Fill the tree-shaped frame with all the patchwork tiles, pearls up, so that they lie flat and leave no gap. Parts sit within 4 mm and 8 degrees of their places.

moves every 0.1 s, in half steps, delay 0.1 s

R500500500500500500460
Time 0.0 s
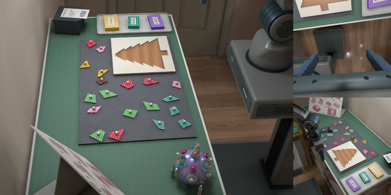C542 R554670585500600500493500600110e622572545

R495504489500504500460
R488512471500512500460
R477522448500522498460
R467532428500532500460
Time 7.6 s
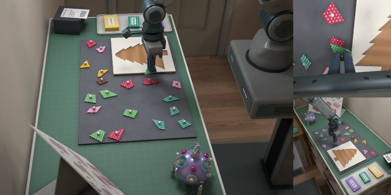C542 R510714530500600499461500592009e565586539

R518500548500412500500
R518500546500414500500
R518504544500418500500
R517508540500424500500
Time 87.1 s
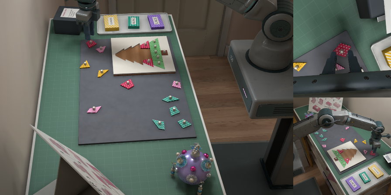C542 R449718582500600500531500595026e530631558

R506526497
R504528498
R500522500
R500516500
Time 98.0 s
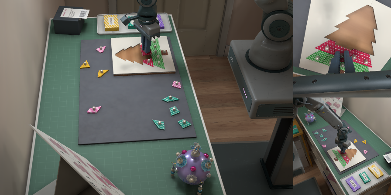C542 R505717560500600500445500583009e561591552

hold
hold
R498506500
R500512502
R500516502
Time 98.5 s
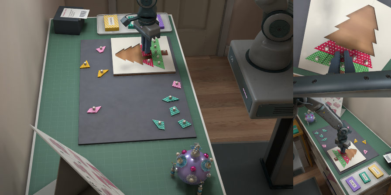C542 R505718560500600500445500583009e560591553

R500516500498500500500
R500514500
R500512500
R502508500
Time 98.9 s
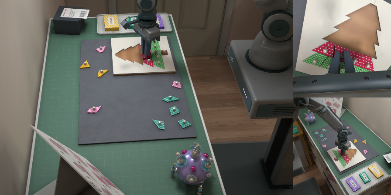C542 R505722560500600500445500583009e558593554

R502506500
hold
hold
hold
R502500500500500500511
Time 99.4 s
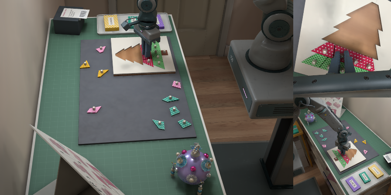C542 R505722560500600500445500583009e558593554

hold
hold
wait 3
R500492500
R500484500
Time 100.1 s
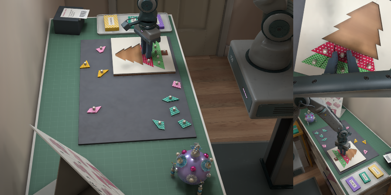C542 R505722560500600500445500583020e558593554

R500478498
R501474492502500500505
R507474477
R515476460
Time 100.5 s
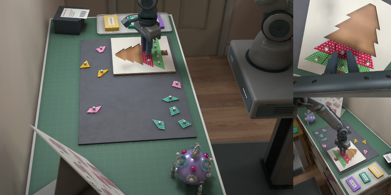C542 R506717557500600500445500583025e561590551

R525484438
R532492415
R537496397
R540498386
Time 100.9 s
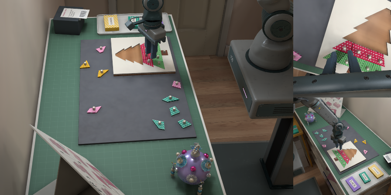C542 R512714540500600501445499583025e566586542

R544500382
R544500384
R541502390
R536506399498500500500
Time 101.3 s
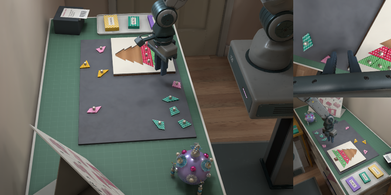C542 R520714518500600501445499583025e570584530

R528510420
R523512441
R514510464
R506508481
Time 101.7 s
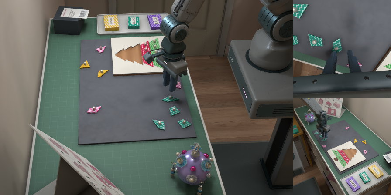C542 R526716502500600500445500583025e570585523

R501504494
hold
hold
R500514502
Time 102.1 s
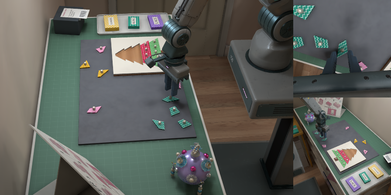C542 R526717500500600500445500583025e569585523

R500528502
R500530500
R500524500
R500518500
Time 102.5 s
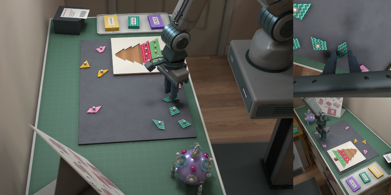C542 R526722500500600500445500583025e565588521

R500512500
hold
hold
R500500500500500500482
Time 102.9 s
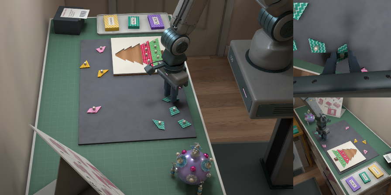C542 R526724500500600500445500583025e564589521

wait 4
R500500500500500500497
hold
hold
R500490500
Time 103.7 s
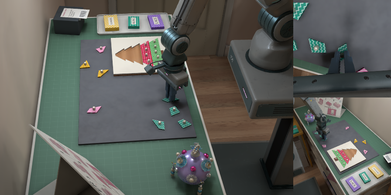C542 R526725500500600500445500583009e564589521

R500480502
R499470504
R497466506500504500500
R490464517500510500500
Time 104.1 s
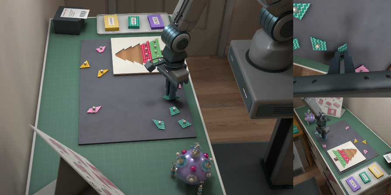C542 R526720501500600500445500584009e568586523

R482470533500518500500
R469480556500528500500
R457488576500540500500
R447494591500548500500
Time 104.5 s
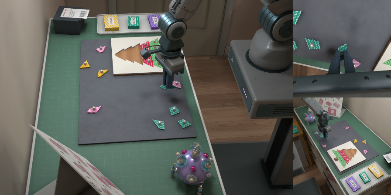C542 R521714510500600500460500592009e570584528

R444498600500552500500
R443502604502554500500
R443502604502554500500
R446504600500552500500
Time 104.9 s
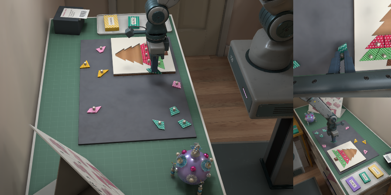C542 R509714532501600500498500600009e563587535

R449506591500546502500
R461510571502538502500
R470512552502528500500
R482512533500516500500
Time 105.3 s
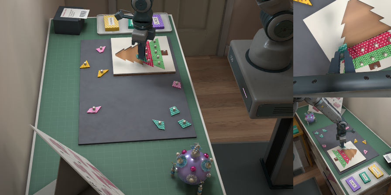C542 R499715549500600500530500595009e557592540

R490510517500508502500
hold
R500502500
R500500500500500500500
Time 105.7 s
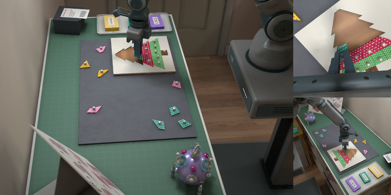C542 R497717553500600500535500594009e556593541

hold
R500500500
R500506500
R502514500
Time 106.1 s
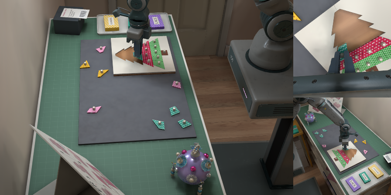C542 R497717553500600500535500594009e555593541

R502518498
R500516498
R500514500
R500510500
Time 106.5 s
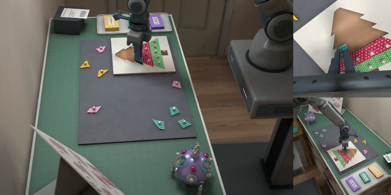C542 R498721553500600500535500594009e553595541

R502508498
R503506494
hold
hold
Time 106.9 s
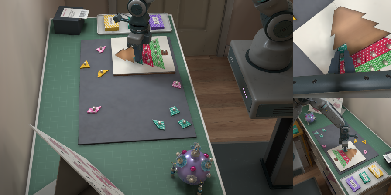C542 R498723552500600500535500594009e553596541

hold
R500500500500500498511
hold
hold
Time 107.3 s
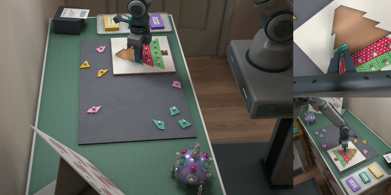C542 R498723552501600500535500594020e552596541

hold
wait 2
R500492500
R500484500498500502500
R502476498
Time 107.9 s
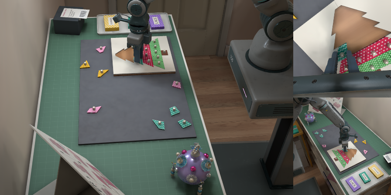C542 R498721552500600500535500594020e554595541

R503474494500498500505
R505474479500492500500
R507476463500484500500
R515484440500474500500
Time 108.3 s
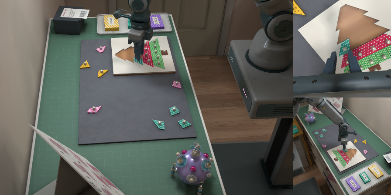C542 R499716548500600500529501596025e558591539

R518492417500464500500
R522496401500458500500
R524498390500452500500
R528500386500450500500
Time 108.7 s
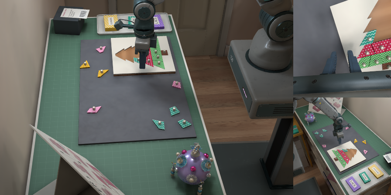C542 R503714527500600500499500600025e561589532

R526500386500450500500
R526500386500452498500
R526500386500452498500
R526500386500450500500
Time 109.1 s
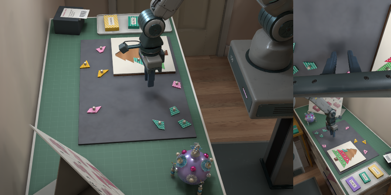C542 R510714499500600500459500591025e563589523

R526500386500450500500
R525504392500454500500
R522508402498458500500
R519510423498468500500
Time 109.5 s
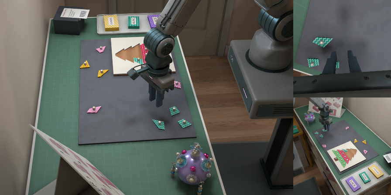C542 R514715479500600500433500575025e563592514

R513510444500476500500
R508510465500484500500
R504508481500492500500
R501504494
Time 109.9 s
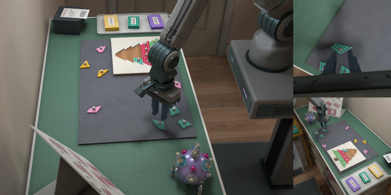C542 R516717470500600500424500565025e561594510

hold
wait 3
R500500502
hold
hold
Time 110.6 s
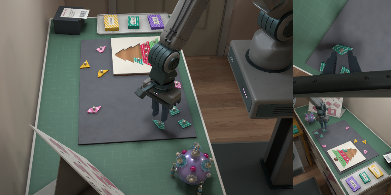C542 R516717470500600500424500565025e561594510

hold
R500512500
R502526500
R502530500
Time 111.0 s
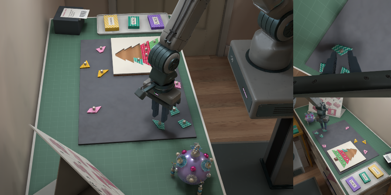C542 R516720470500600500424500566025e560595509

R502524500
R500516500
R500512500
hold
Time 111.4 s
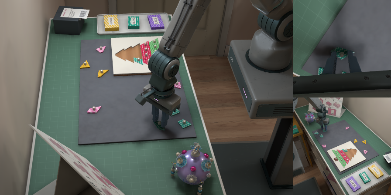C542 R516724470500600500424500566025e558598507

hold
R500498500498500500482
hold
hold
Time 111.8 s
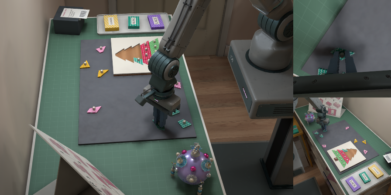C542 R516724470500600500424500566009e558597508

hold
hold
R500500500500500500497
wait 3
R500492502
R500480502
R499470504
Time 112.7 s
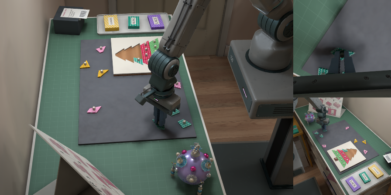C542 R516722470500600499424500565009e559596508

R499464508502502500500
R495464523502508500500
R491468541500514500500
R484478568500522500500
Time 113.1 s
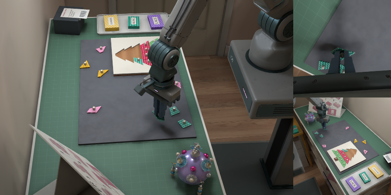C542 R515715475500600500428500570009e563592513

R481488591500530500500
R477496608500538500500
R475498620500542500500
R474500626500542500500
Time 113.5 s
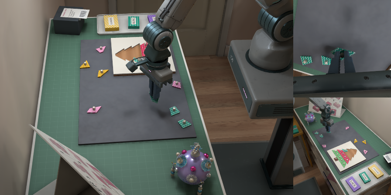C542 R510713501500600500452500588009e564589522

R474500628500542500500
R474500626500544500500
R474500626500544500500
R474500626502542500500
